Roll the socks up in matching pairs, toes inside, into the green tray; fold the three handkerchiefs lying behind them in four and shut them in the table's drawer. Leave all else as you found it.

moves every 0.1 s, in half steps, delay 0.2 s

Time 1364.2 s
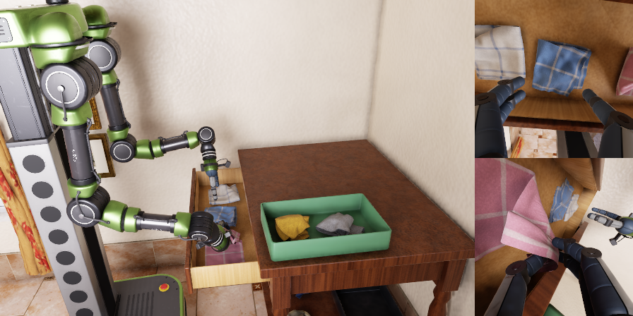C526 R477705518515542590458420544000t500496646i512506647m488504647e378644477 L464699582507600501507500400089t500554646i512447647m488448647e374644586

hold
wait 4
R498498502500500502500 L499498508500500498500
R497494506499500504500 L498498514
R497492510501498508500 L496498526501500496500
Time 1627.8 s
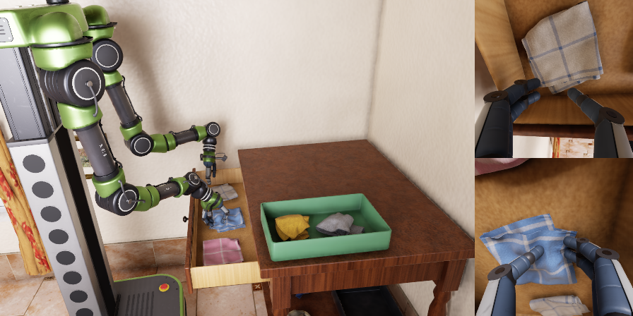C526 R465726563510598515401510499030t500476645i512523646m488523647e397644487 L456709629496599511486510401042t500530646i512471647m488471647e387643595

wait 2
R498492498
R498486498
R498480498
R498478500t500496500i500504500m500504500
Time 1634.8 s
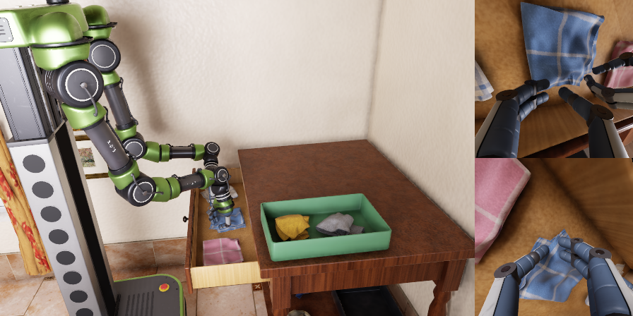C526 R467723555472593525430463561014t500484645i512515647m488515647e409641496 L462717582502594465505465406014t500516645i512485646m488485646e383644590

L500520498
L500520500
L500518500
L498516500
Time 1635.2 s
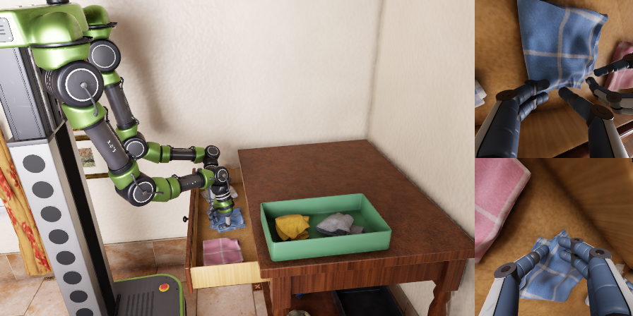C526 R467723555472593525430463561014t500484645i512515647m488515647e409641496 L462720581502593463506463407014t500516645i512485646m488485646e384644590

hold
hold
hold
hold
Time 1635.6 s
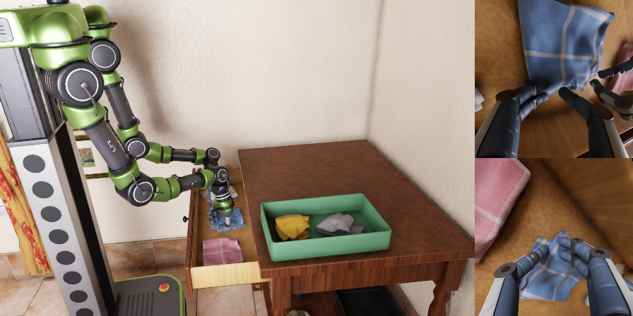C526 R467723555472593525430463561014t500484645i512515647m488515647e409641496 L462722581502593463506463407014t500516645i512485646m488485646e385644591

R500502500 L498502498
R500506500 L498506498
R500510500 L500510498
R498510498 L500512500
R498510498 L500510500
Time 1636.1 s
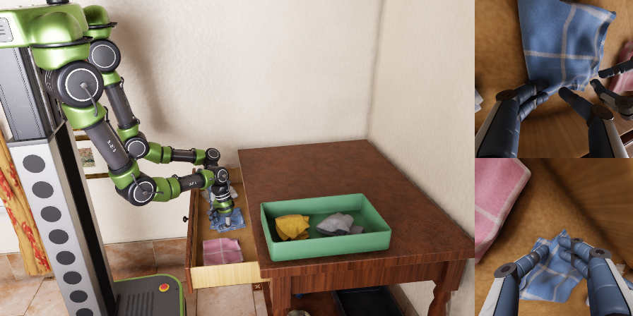C526 R467724555472593525430463561014t500484645i512515647m488515647e410640496 L462723581502593463506463407014t500516645i512485646m488485646e385644591

R498508498 L498508500
R498508500 L498506498
L498504498
hold
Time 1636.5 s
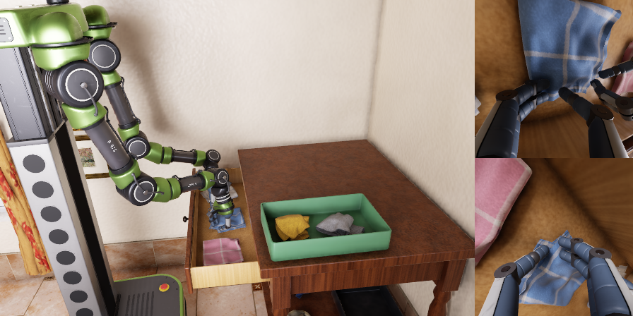C526 R467725555472593525430463561014t500484645i512515647m488515647e410640496 L462725581502593463506463407014t500516645i512485646m488485646e386643591

R500500500 L500500500
L500500500
Lm500500501
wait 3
R498500498 L498500498
R498502498 L498502498
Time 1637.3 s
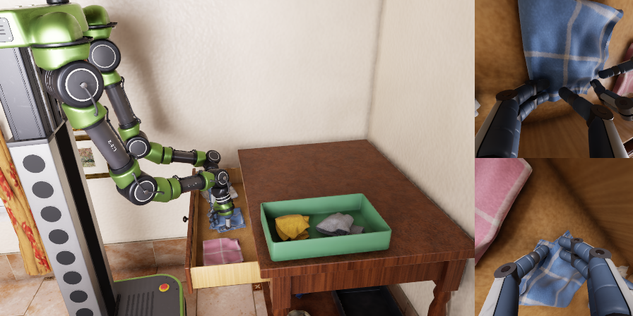C526 R467726555472593525430463561014t500484645i512515647m488515647e410640496 L462725581502593463506463407013t500516645i512485646m488486647e386643591

Lm500499500
L498504500
hold
hold
Rt500499501
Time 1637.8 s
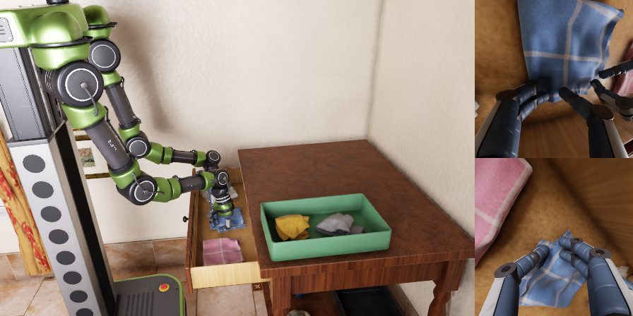C526 R467726555472593525430463561014t500484645i512515647m488515647e410640496 L462726581502593463506463407013t500516645i512485646m488486647e386643591

Li500499501m500498501
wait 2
R496502499 Lm500497501
R494502501t500498501
R490502500 Li500498501
R488502502
R484502502 Lm500497501
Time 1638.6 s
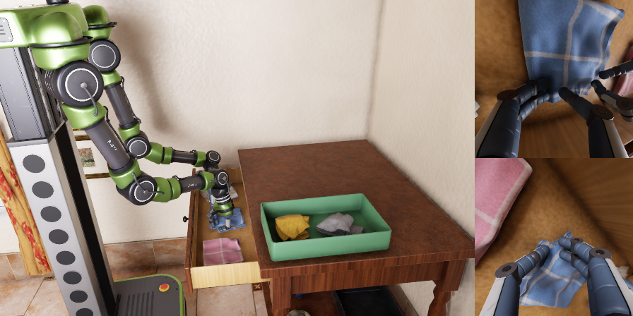C526 R467726555472593525430463561013t500485645i512515647m488515647e410640496 L462726581502593463506463407013t500516645i512486646m488486646e386643591

R481502503
R479502503500500502500t500497501 Li500498501m500496501
R479502505
R479502505 Li500497501
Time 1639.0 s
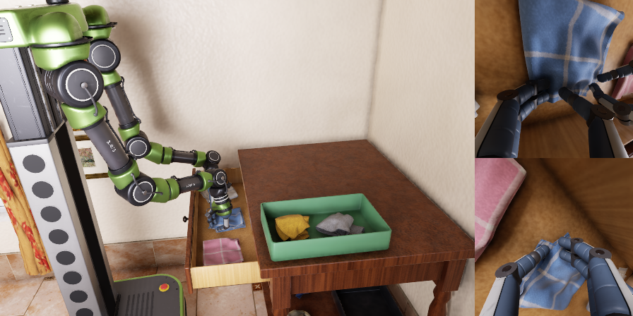C526 R465726556473593525430463561013t500485645i512515647m488515647e409640496 L462726581502593463506463407013t500516645i512486647m488486647e386643591

R479502505
R481502503t500497501
R483502504
hold
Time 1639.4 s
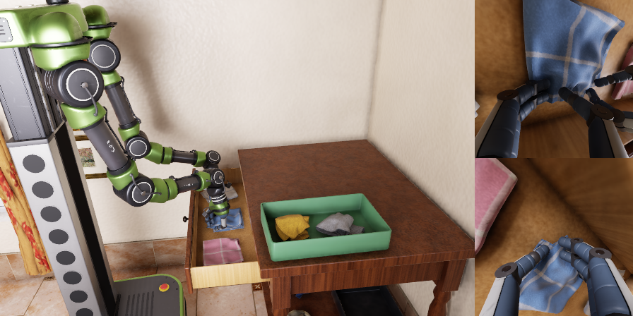C526 R462726557472593524430463561014t500484645i512515647m488515647e408641496 L462726581502593463506463407013t500516645i512486647m488485647e386643591

Li500497500
R494502501
hold
hold
hold
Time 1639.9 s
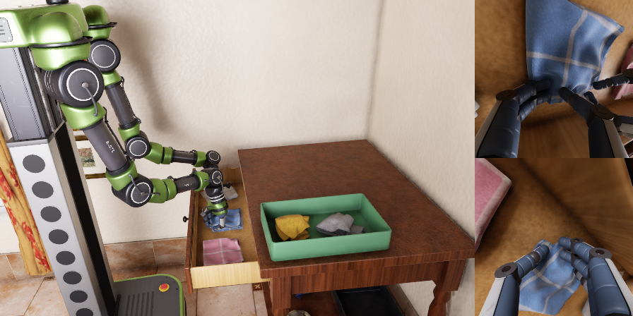C526 R460726557472593524430463561014t500484646i512515647m488515647e407641495 L462726581502593463506463407014t500516645i512485646m488485646e386643591

R496498499
R496494499 Li500498501
R496486499
R498482500
R500482500501496496500t500500499 Lm500496501
R502484500501494494500t500502499
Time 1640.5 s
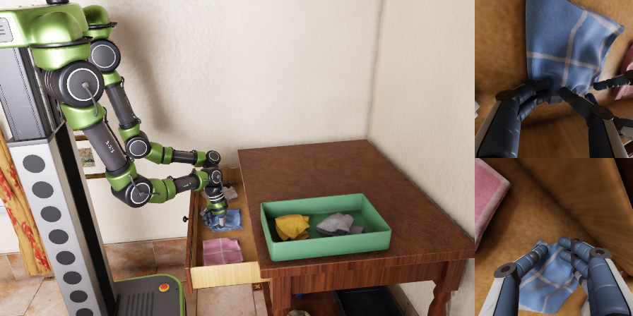C526 R460725557472593524430463561016t500482646i512515647m488515647e407641495 L462726581502593463506463407014t500516645i512485646m488485646e386643591

R502488500502488490500 Li500498501
R504488501502484486500
R504486503503480482500
R504486503503480480500
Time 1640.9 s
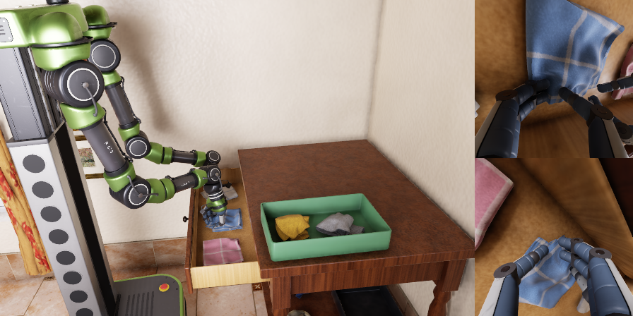C526 R460723557474594524427465558015t500483645i512515647m488515647e405642494 L462726581502593463506463407014t500516645i512485646m488485646e386643591

R502488502501478480500
R502490502501478478500 Li500498501
R501490504501476478500
R499492504503476478500
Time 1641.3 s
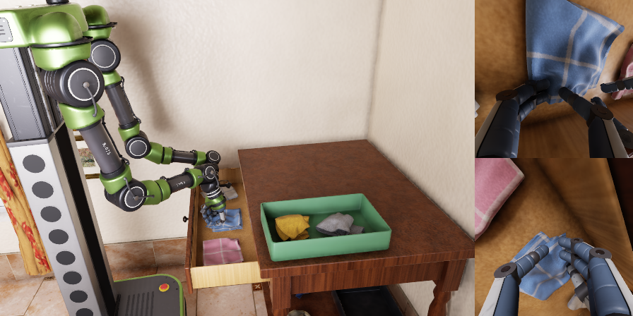C526 R461721558481596522418472549015t500484645i512515647m488515647e402642491 L462726581502593463506463407014t500516645i512485647m488485646e386643591

R497492504503476478500
R497494504503476478500
R495498505503478478500
R495498507508478477500 Lm500497501
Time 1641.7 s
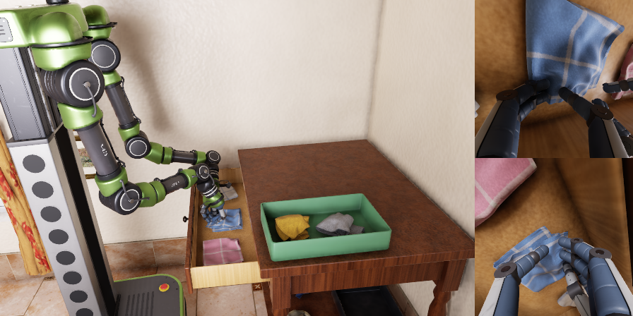C526 R462720559489597521409482538015t500484645i512515647m488515647e399643488 L462726581502593463506463407014t500516645i512485647m488485646e386643591

R491500509508480477500
R490500511510480477500
R488500514510480477500 Lm500497502
R485502516510480477500
